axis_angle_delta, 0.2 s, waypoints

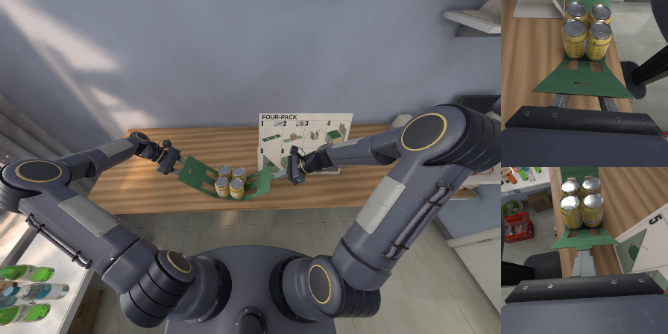R 440 -108 127, 9 70 -70, 99 -12 0, 0. L 485 277 103, -9 -70 -71, -99 12 0, 48. Base. Head 0 53. Camera 47 1 717, 60 0 -80, 0 -100 0

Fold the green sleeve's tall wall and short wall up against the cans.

right position: 0.3 2.8 2.6; rotation: 0.89 -0.20 0.42 0.2
left position: -0.4 -3.1 2.3; rotation: -0.80 0.31 -0.52 0.2
base: 0.0 0.0 0.0
